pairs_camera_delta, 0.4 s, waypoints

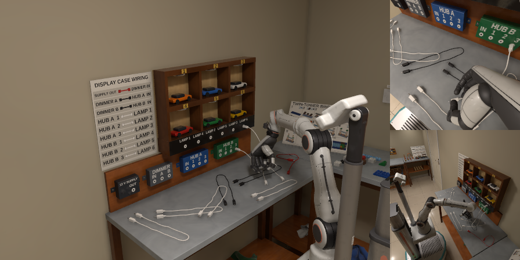R 362 220 1773, 14 93 -34, -69 34 64, 7, tips 24 47 154, 25 87 157, 9 62 105, -14 57 94, -30 55 84. Base. Camera 835, -4 -95 -31

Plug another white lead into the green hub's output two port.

position x=+2 y=+9 z=+23 rotation rx=+1.7 ry=-23.9 rz=+11.1 grip=-1 thumb thumb_x=+0 thumb_y=+0 thumb_z=+0 index index_x=-1 index_y=-1 index_z=+0 middle middle_x=+0 middle_y=+0 middle_z=+0 ring ring_x=+0 ring_y=+0 ring_z=-1 little little_x=+1 little_y=+1 little_z=-1
